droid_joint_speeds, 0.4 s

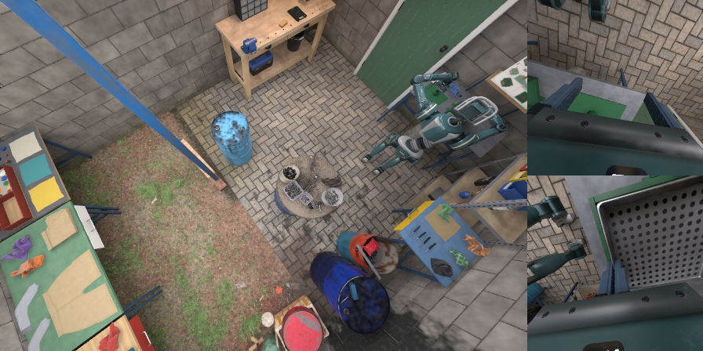R joints 104 23 -100 83 -74 88 -27, 500 -89 107, -5 1 -100, 99 -9 -5, 3. L joints 123 66 -100 114 110 -103 48, 378 298 204, 1 0 -100, 1 100 0, 110. Torso joints 286. Base. Camera -1887 513 1793, 17 17 -97, 75 -66 2

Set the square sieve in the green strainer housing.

[-0.06, -0.04, -0.01, -0.10, 0.04, 0.03, -0.06, 1.00, 0.00, 0.00, 0.00, 0.00, 0.00, 0.00, 0.00, 0.00, 0.000, 0.000, 0.000, 0.000]
